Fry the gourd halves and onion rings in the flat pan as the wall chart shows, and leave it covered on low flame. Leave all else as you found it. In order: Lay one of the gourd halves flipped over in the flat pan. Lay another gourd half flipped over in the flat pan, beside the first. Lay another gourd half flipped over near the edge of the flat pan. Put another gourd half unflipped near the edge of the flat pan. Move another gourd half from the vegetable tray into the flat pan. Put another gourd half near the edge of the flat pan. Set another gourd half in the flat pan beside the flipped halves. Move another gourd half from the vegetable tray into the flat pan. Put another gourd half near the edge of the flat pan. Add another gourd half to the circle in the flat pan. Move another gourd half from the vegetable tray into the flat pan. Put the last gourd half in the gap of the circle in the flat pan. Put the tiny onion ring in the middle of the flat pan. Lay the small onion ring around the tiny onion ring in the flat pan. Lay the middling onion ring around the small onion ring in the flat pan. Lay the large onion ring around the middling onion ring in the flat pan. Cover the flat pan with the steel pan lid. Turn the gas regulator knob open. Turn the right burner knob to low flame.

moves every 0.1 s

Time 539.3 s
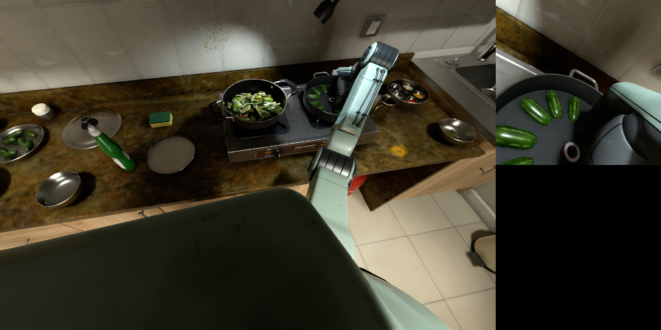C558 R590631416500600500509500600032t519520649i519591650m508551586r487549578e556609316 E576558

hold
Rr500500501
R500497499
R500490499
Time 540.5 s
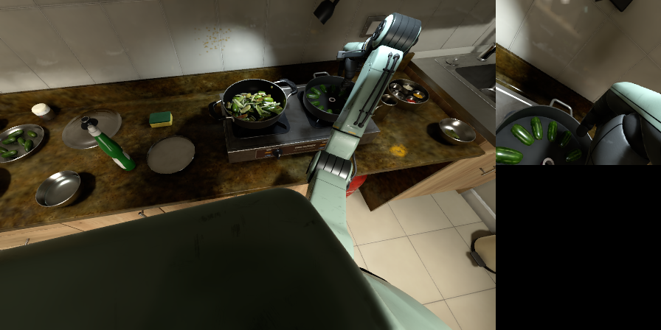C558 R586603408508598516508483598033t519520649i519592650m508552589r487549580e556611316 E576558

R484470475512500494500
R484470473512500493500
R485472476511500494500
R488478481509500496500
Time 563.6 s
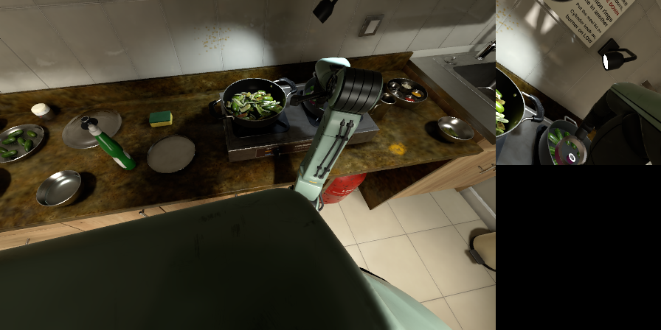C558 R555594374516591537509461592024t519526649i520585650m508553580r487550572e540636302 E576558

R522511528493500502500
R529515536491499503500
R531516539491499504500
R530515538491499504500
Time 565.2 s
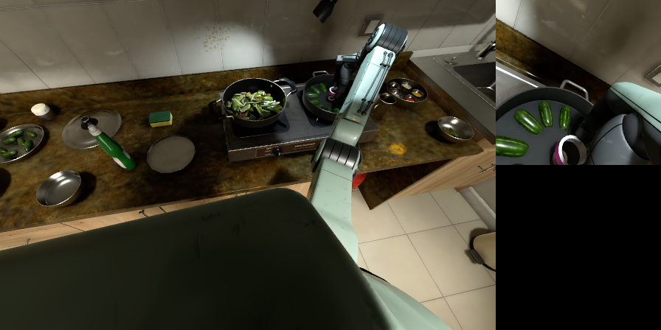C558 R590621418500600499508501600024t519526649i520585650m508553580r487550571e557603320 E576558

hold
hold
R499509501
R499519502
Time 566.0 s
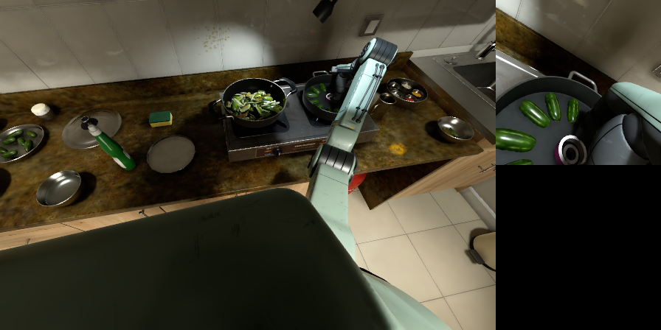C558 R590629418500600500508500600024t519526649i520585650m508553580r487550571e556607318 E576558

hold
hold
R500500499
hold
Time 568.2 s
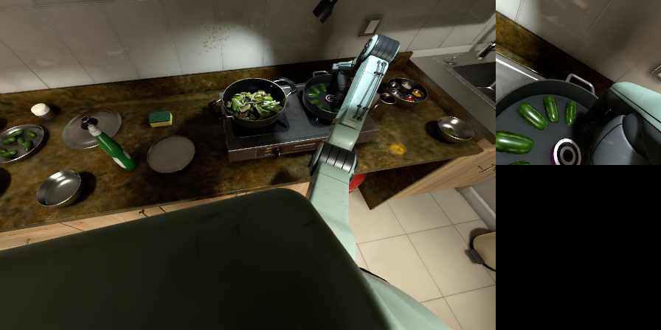C558 R590626418500600500508500600048t520510649i519602650m508553589r487548579e556606318 E576558

R500463498
R503454488503499498500
R506448477506497496500
R508448467507497495500
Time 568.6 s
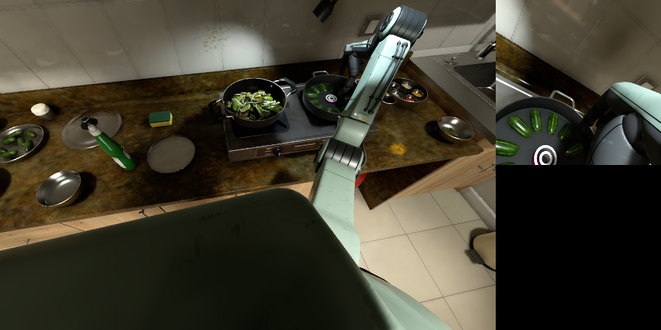C558 R591605412505600506506493600048t520510649i519602650m508553589r487548579e559602319 E576558

R509451463508497495500
R508459466508497495500
R506468474506497496500
R503483485
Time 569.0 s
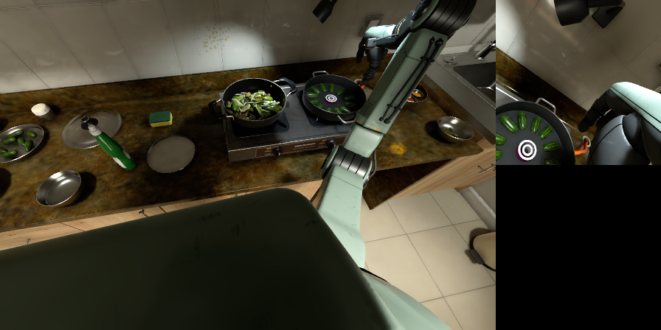C557 R595588399511598518501482598048t520510649i519602650m508553589r487548579e564605315 E576558

R501495495
hold
R500500501500500500500
hold
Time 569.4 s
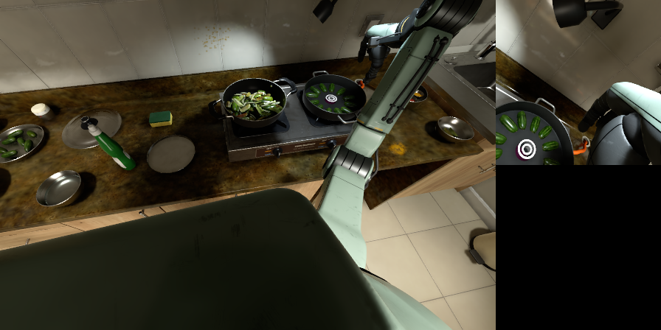C558 R595588399511598518501482598048t520510649i519602650m508553589r487548579e564604314 E576558

hold
B499500500
B496500500
B492500500
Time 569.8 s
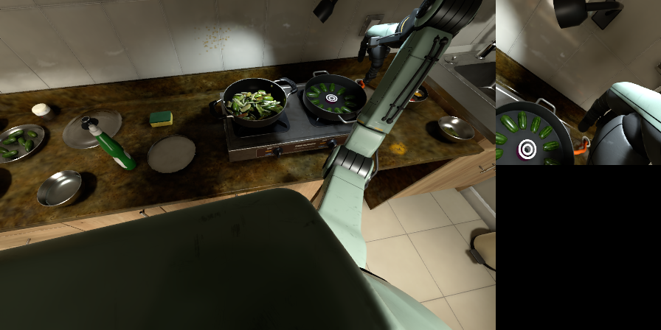C558 R595588399511598517501482598048t520510649i519602650m508553589r487548579e564604314 E576558

B489500500
B486500499
B483500499
B479500499
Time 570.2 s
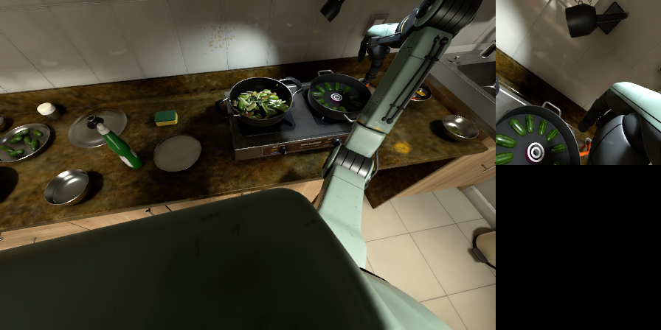C558 R595588399511598518501482598048t520510649i519602650m508553589r487548579e565604315 E576558

B476500499
B474500498
B471500498
B468500498
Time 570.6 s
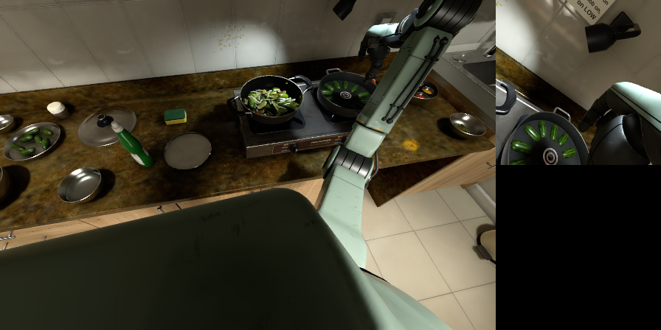C558 R595588399511598518501482598048t520510649i519602650m508553589r487548579e566604315 E576558

B465500498
B463500498
B460500498
B458500498
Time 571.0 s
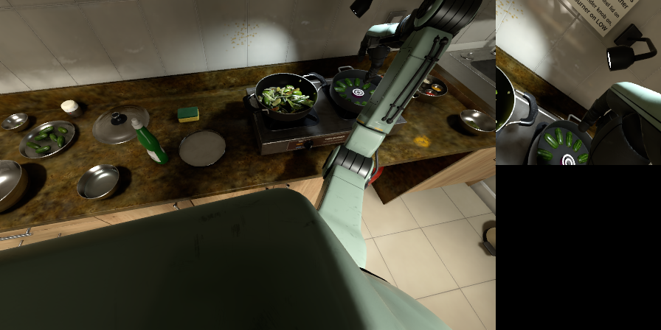C558 R595588399511598518501482598048t520510649i519602650m508553589r487548579e567604315 E576558

B455500497
B453500497
B450500497
B448500497
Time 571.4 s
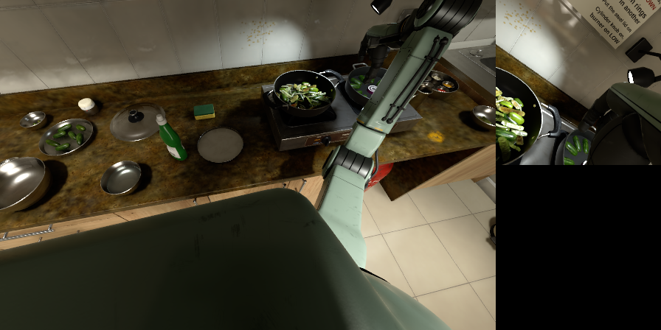C558 R595588399511598518501482598048t520510649i519602650m508553589r487548579e567604315 E576558

B446500497
B444500497
B443500497
B441500497
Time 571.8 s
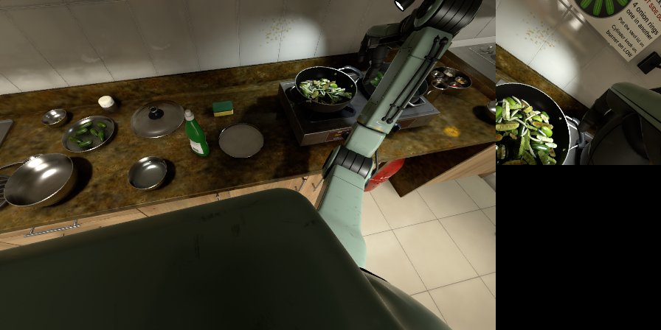C558 R595588399511598518501482598048t520510649i519602650m508553589r487548579e567604315 E576558

B440500497
B438500497
B436500496
B436500496
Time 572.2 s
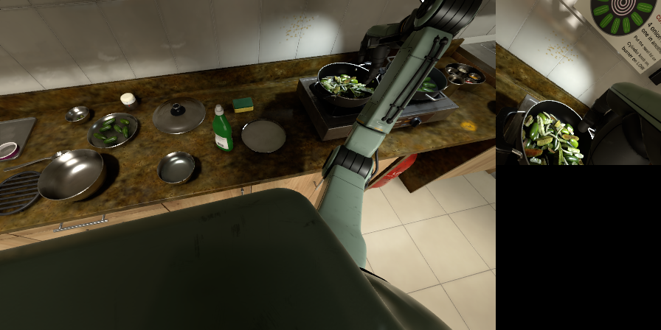C558 R595588399511598518501482598048t520510649i519602650m508553589r487548579e568604315 E576558

B435500496
B434500497
B433500496
B433501496
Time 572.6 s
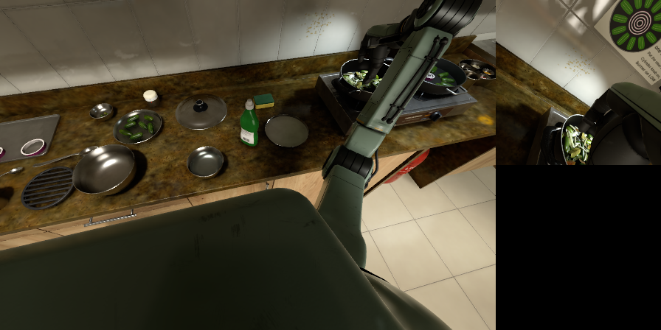C558 R595588399511598518501482598048t520510649i519602650m508553589r487548579e568604316 E576558

B432501496
B432500498
B432500499
B432500497
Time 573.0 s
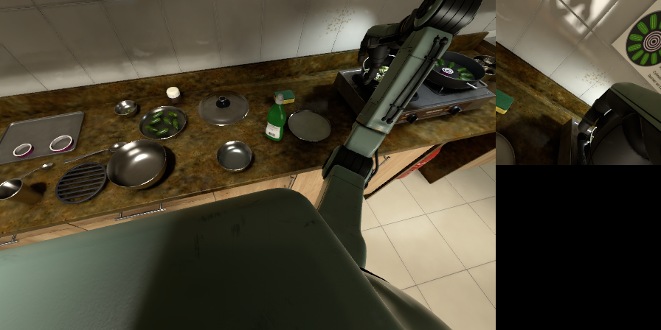C558 R595588399511598518501482598048t520510649i519602650m508553589r487548579e568604315 E576558

B432500496
B433500496
B433500496
B434500496
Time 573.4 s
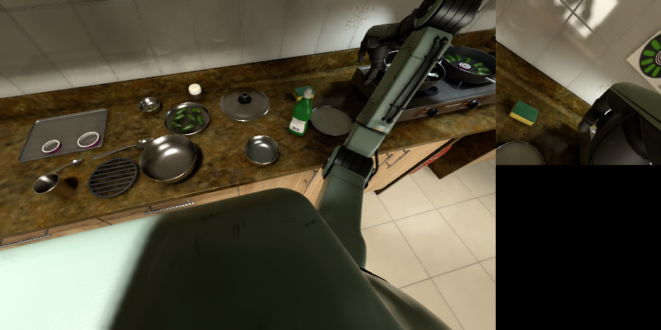C557 R595588399511598518501482598048t520510649i519602650m508553589r487548579e564604315 E576558

B435500497
B436500497
B437500496
B438501496
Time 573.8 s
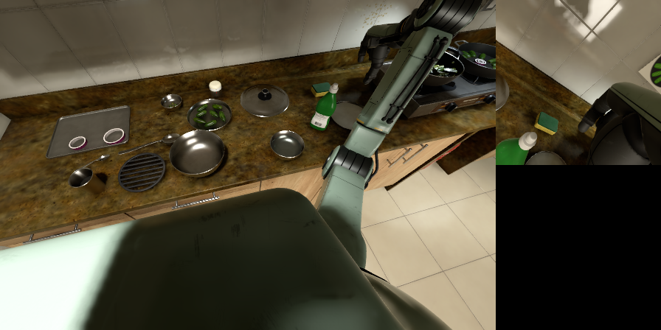C558 R595588399511598518501482598048t520510649i519602650m508553589r487548579e568604316 E576558

B439501497
B441500499
B442500499
B444500497
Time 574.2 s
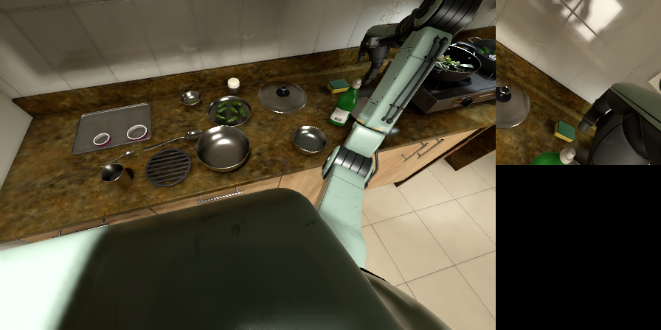C558 R595588399511598518501482598048t520510649i519602650m508553589r487548579e567604315 E576558

B446500497
B449500497
B451500497
B452500497
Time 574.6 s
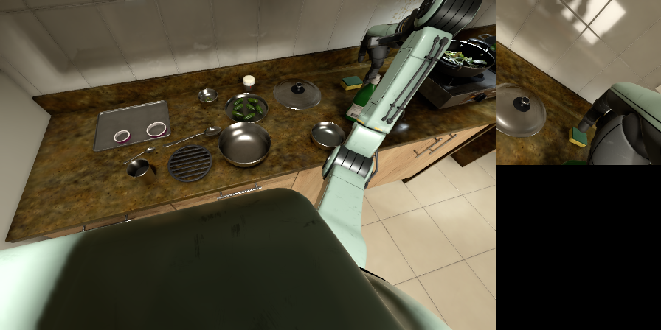C558 R595588399511598518501482598048t520510649i519602650m508553589r487548579e567604315 E576558

B454500498
B457500498
B460500498
B463500498
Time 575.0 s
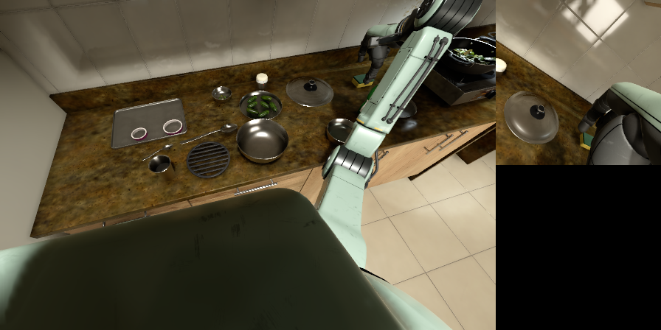C557 R595588399511598518501482598048t520510649i519602650m508553589r487548579e567604315 E576558

B465500498
B468500498
B471500498
B474500498
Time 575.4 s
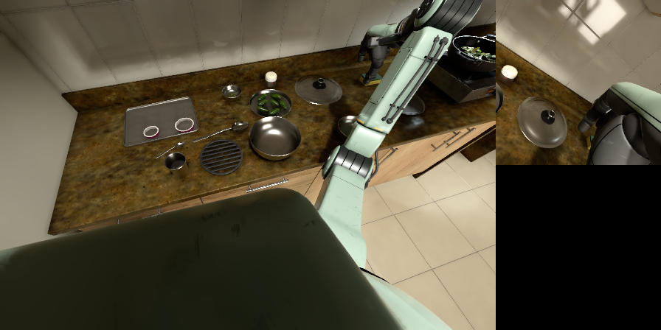C557 R595588399511598518501482598048t520510649i519602650m508553589r487548579e566604315 E576558

B476500499
B479500499
B483500499
B486500500
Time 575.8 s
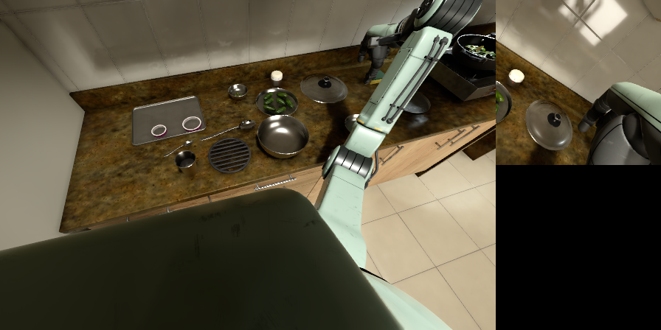C557 R595588399511598518501482598048t520510649i519602650m508553589r487548579e566604315 E576558

B489500500
B492500500
B495500500
hold
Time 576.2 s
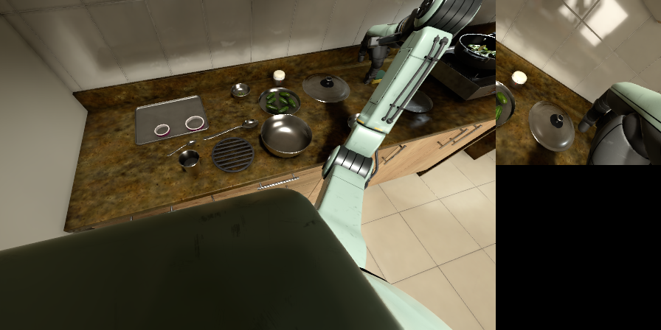C558 R595588399511598518501482598048t520510649i519602650m508553589r487548579e565604315 E576558

hold
R498501500
R482506502499497500500
R463511503498493500500
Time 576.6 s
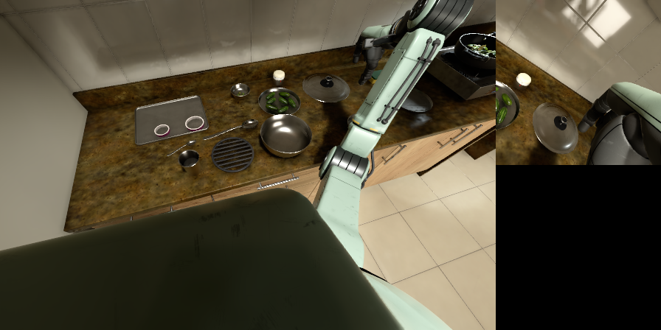C557 R589590400510598517498483599048t520510649i519602650m508553589r487548579e562605315 E576558

R449515505498491500500
R443517506498491501500
R441519505497490501500
R442518505497490501500
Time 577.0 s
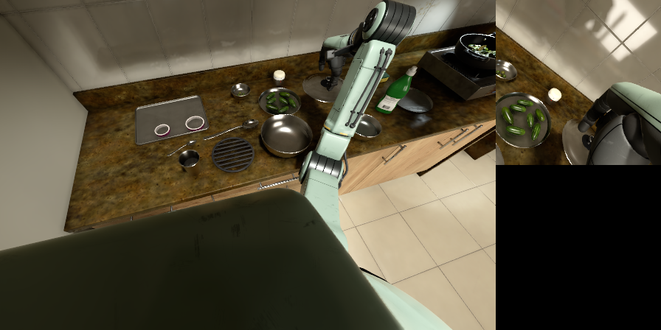C558 R564597402508599515483487598048t520510649i519602650m508553589r487548579e551612317 E576558

R441518505497490501500
R441519505497490501500
R441518505498490501500
R441518504498490501500
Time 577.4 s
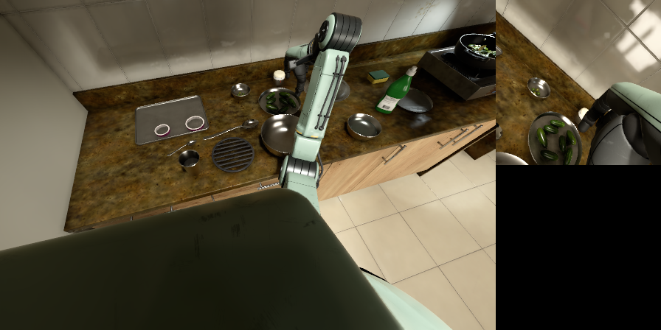C558 R538606404505599512469490595048t520510649i519602650m508553589r487548579e537618318 E576558

R442518504497490501500
R441518504497490501500
R441518504498490501500
R441518503498490501500
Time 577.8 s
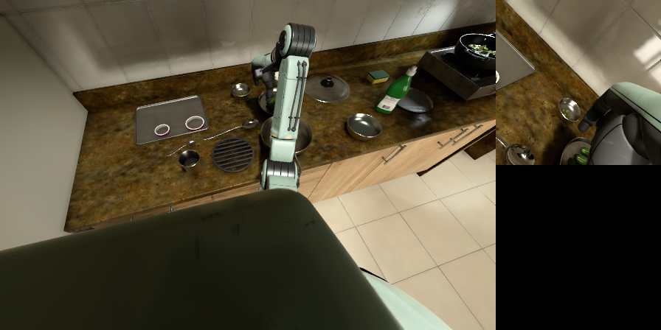C558 R512614405503600509455494589048t520510649i519602650m508553589r487548579e524622318 E576558

R441518503498490501500
R441518504498490500500
R442518503498490500500
R441518503498490501500
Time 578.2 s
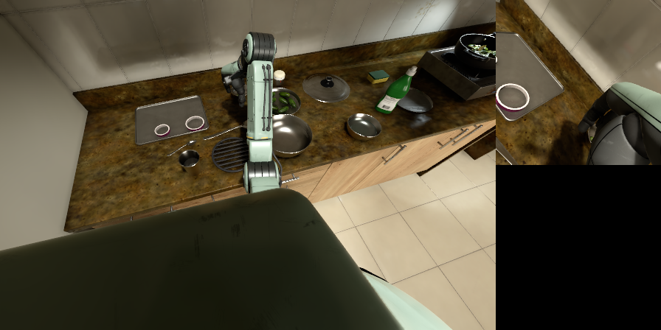C558 R489621407502600506443497582048t520510649i519602650m508553589r487548579e511623318 E576558

R441518503499490501500
R441518502499491501500
R441518502499491501500
R441518502499491501500
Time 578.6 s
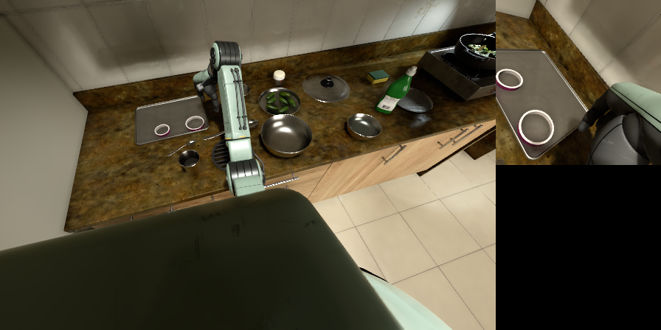C558 R459630408501600503431499572048t520510649i519602650m508553589r487548579e499622318 E576558

R441518501499491501500
R441518500499491501500
R441517500500491501500
R441518500500491501500
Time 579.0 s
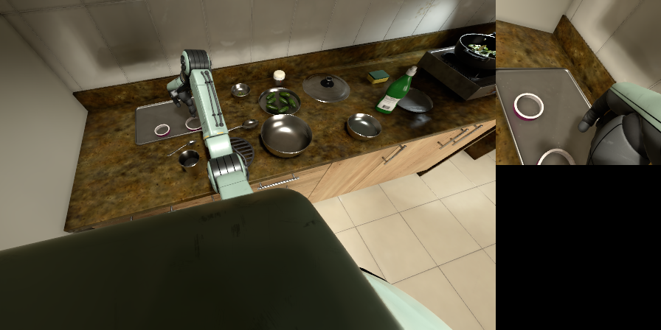C558 R436638408501600500422500563048t520510649i519602650m508553589r487548579e487617318 E576558

R441518500500491501500
R444517500500491501500
R452514499501493501500
R462510499501495501500
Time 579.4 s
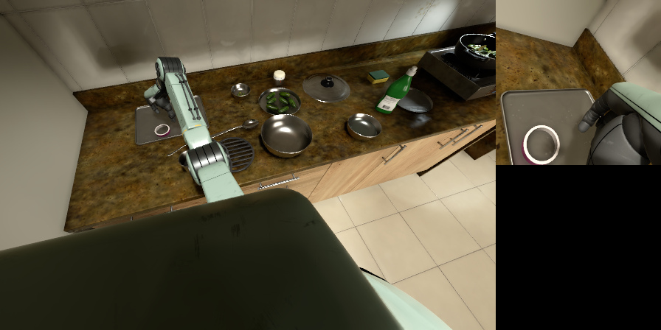C558 R410646407501600499414501552048t520510649i519602650m508553589r487548579e476607320 E576558

R480505500501497501500
R495500501
R501500501
hold
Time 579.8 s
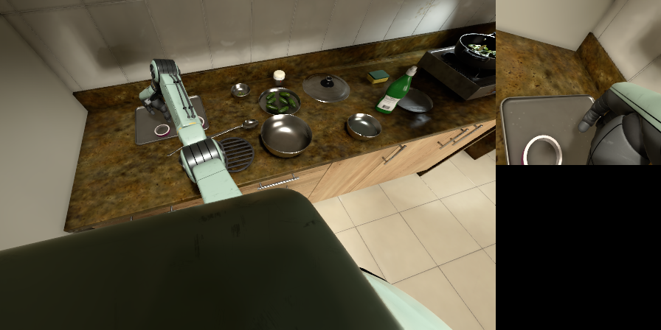C558 R407647407500600500413500550048t520510649i519602650m508553589r487548579e473604320 E576558

hold
hold
R497514492
R493528485
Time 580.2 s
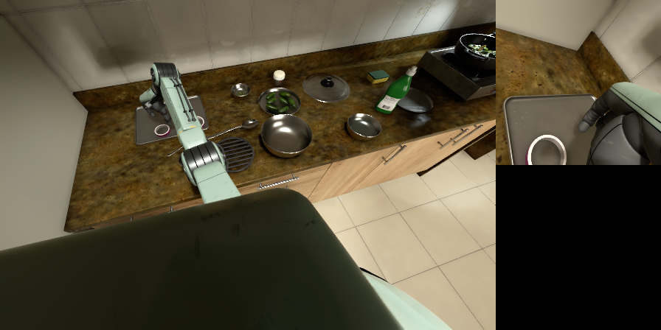C558 R406649406500600500414500550048t519510649i519602650m508553589r487548579e473606319 E576558

R493531486
R496523493
R499517497
R500512499
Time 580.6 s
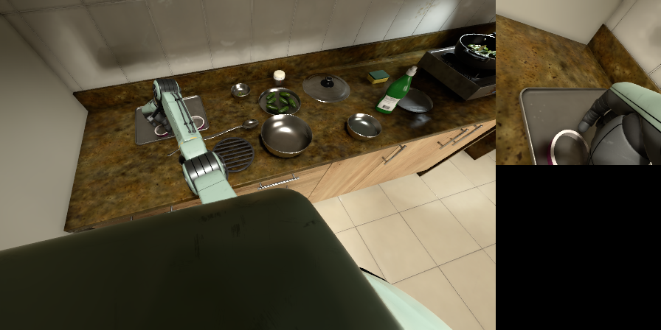C558 R404661402500600500414500550048t520510649i519602650m508553589r487548579e473612315 E576558

R500506500
R500502500
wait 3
Rt500502500i500498500
Rt500505500i500495500
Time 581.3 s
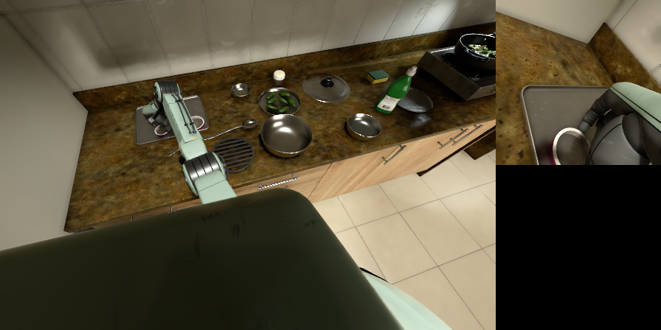C558 R404662402500600500414500550048t519510649i519602650m508553589r487548579e473612315 E576558

Ri500495500
Rt500505500i500495500
Rt500504500i500495500
Rt500502500i500497500
R500499500t501504500i501495500m500500497r500500497
R500494500m500500496r500500496
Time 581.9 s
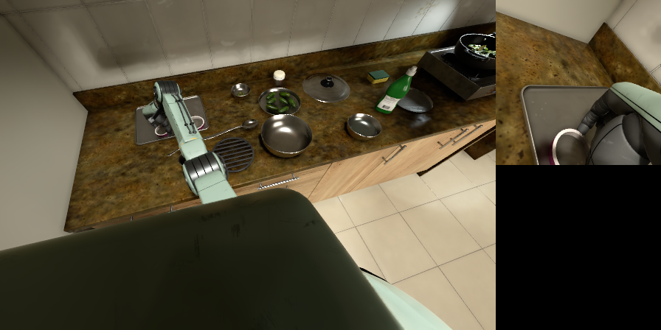C558 R404662402500600500414500550041t520514649i519596650m508553588r487548579e473612315 E576558

R500488499t500506500i501495500
R500481499m500500496r500500497
R503476499m500500496r500500497
R513471499500502500500t500505499m500500496r500501497
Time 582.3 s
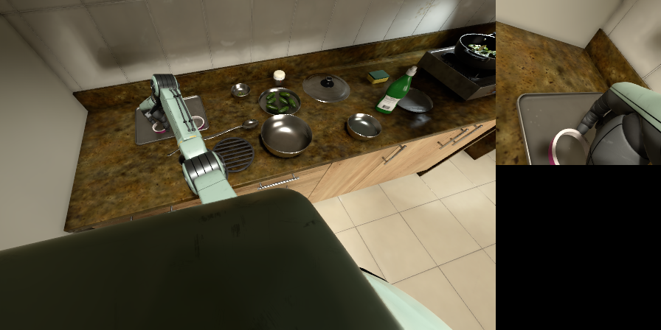C558 R405654402500600500414500550040t520516649i520596650m508553583r487548574e473611316 E576558

R524470497501505501500
R534475495502507501500
R541482494502508501500i500495500m500500499r500501499
R545485493502508501500
